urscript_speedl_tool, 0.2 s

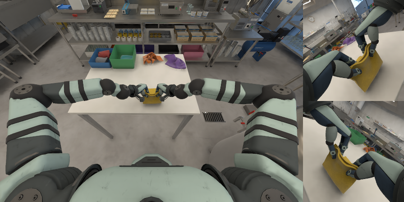R 34 509 392, -37 93 5, -33 -18 93, 1, tips 11 30 105, 14 44 106, 2 43 106, -11 38 102. L -28 509 389, 36 93 5, -34 18 -92, 1, tips 14 -29 106, 21 -42 106, 4 -43 107, -11 -39 102. Base. Head 0 56. Camera 1412, 0 83 56, 100 0 0

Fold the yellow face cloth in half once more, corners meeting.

speedl(in_tool([-0.026, 0.083, 0.002, 0.44, 0.19, 0.19]), a=5) # right
rq_move(255) # right
set_thumb([0.000, 0.000, 0.000]) # right
set_index([0.000, 0.000, 0.000]) # right
set_middle([0.000, 0.000, 0.000]) # right
set_ring([0.000, 0.000, 0.000]) # right
speedl(in_tool([-0.034, -0.079, -0.002, -0.45, 0.17, -0.19]), a=5) # left
rq_move(255) # left
set_thumb([0.000, 0.000, 0.000]) # left
set_index([0.000, 0.000, 0.000]) # left
set_middle([0.000, 0.000, 0.000]) # left
set_ring([0.000, 0.000, 0.000]) # left
set_base([0.000, 0.000, 0.00])
set_head([0.00, 0.00])
